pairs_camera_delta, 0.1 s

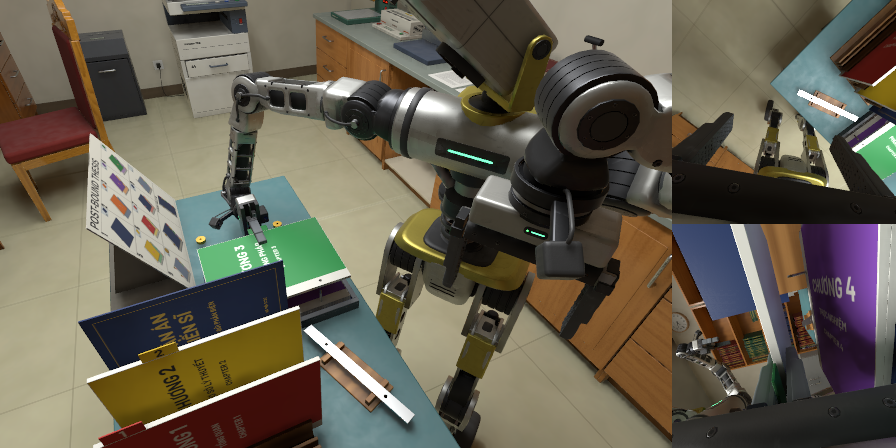R -177 44 954, 44 62 -65, -3 73 68, 7. L 178 77 414, -1 77 64, -84 -35 41, 110. Base. Camera 755, 1 -77 -64

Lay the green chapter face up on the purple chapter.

R: position x=+0 y=-1 z=-1 rotation rx=-0.9 ry=+0.1 rz=-0.2 grip=-7 | L: position x=+0 y=+0 z=+0 | base forward=+0 left=+0 turn_left=+0.0
